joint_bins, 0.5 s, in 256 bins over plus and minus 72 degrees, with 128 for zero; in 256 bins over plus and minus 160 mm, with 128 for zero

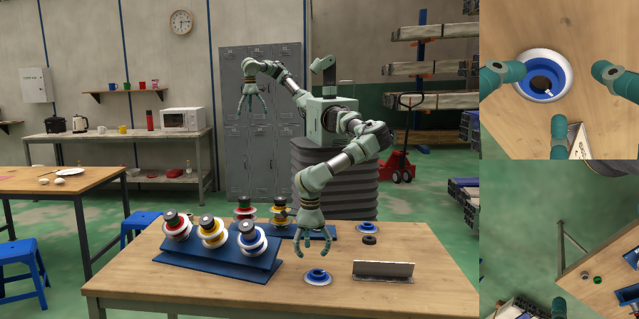R joints -28 133 56 111 -85 111 107, 373 -256 462, 0 0 -100, 0 100 0, 142, tips 0 -82 147, 71 41 147, -71 41 147. L joints 94 92 -118 81 -108 79 -126, 298 665 84, 0 -1 -100, -3 -100 1, 66, tips 0 41 147, 35 -21 146, -36 -21 146. Torso joints 440. Base. Camera 595 1781 647, -7 -97 -21, -100 8 -5

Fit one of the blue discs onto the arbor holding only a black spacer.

128 128 128 128 128 128 128 255 128 128 128 128 128 128 128 128 128 120 124 123 116 145 115 127 119 128 128 128 128 128 128 128 128 128 128 128 128 128
